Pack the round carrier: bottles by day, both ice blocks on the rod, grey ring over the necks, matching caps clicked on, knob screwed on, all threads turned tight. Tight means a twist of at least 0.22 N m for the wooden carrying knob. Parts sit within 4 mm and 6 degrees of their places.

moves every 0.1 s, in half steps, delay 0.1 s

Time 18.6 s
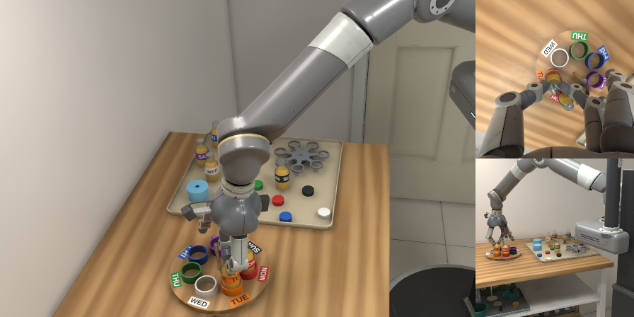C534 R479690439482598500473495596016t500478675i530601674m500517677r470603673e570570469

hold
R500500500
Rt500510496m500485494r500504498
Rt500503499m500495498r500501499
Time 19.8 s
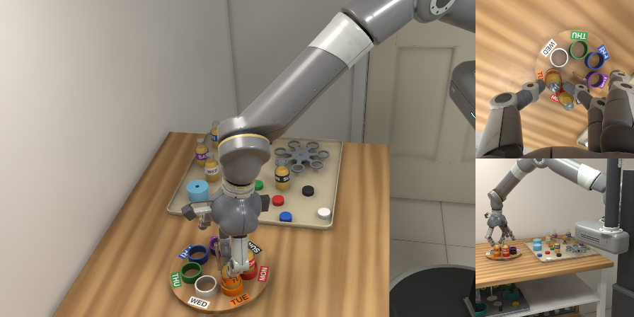C534 R479689439482598500474495596037t500469675i530610669m500528678r470610669e570569469

R493444552500506500500i500513489r500509492
R488454578499510503500r500505495
R485472595499512503500i500508493
R484488602498512501500i500506494r500502498
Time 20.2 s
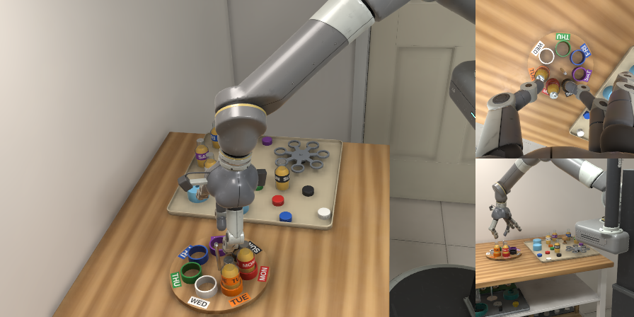C534 R478679449481598500479495598041t500467675i530618663m500531678r470622659e572561474

R483496605501512502500i500503497
R484502607501512502500i500503497
R486504606499512503500i500503497
R486506606499514503500i500507494
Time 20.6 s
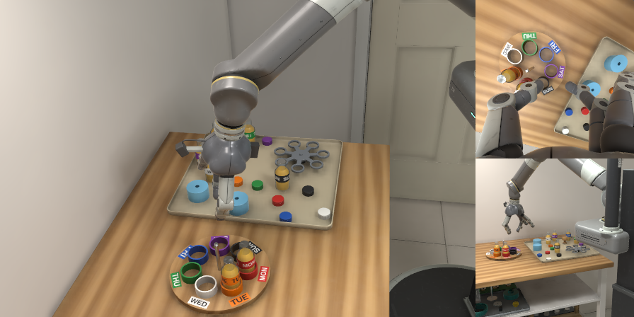C534 R474677472479598502488496599041t500467675i530618663m500531678r470624657e571556484

R485506604501514502500
R485508604501514502500
R483508605500512504500
R484506607500512504500e484502551
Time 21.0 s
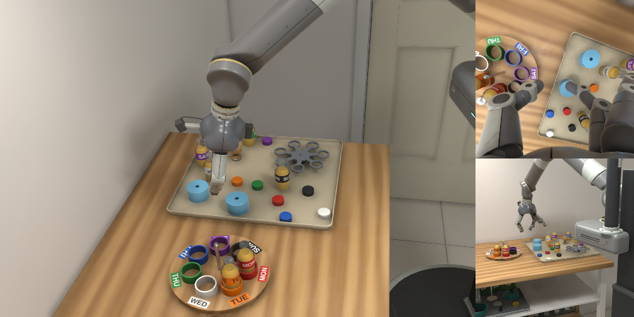C534 R471679496478597504498496600041t500467675i530624658m500531678r470624657e568555493

R486506606501514502500e484504551
R485508604501514502500
R484510602502512504500
R486514597502512504500
